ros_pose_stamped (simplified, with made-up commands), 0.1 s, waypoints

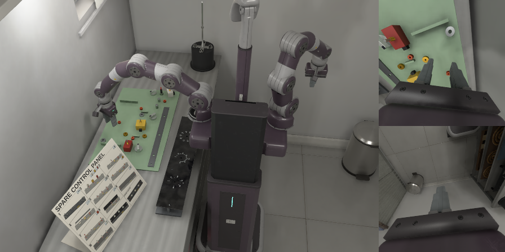R 286 -330 1139, 20 0 -98, 0 100 0, 0. L 101 684 923, 3 -3 -100, 47 88 -1, 42. Base. Camera -1288 -27 2309, 71 14 -69, 17 -98 -3
right_pose: {position: {x: 0.2857, y: -0.3299, z: 1.1394}, orientation: {x: -0.002, y: 0.995, z: 0.001, w: 0.101}}
right_gripper: {position: 0.0000}
left_pose: {position: {x: 0.1012, y: 0.6837, z: 0.9226}, orientation: {x: 0.244, y: 0.970, z: -0.010, w: 0.016}}
left_gripper: {position: 0.0420}
base: {forward: 0.0000, left: 0.0000, turn_left: 0.000}

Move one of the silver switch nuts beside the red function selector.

right_pose: {position: {x: 0.2860, y: -0.3307, z: 1.1390}, orientation: {x: -0.003, y: 0.995, z: 0.000, w: 0.104}}
left_pose: {position: {x: 0.0805, y: 0.7222, z: 0.8906}, orientation: {x: 0.269, y: 0.963, z: 0.001, w: 0.002}}
base: {forward: 0.0002, left: 0.0003, turn_left: -0.001}
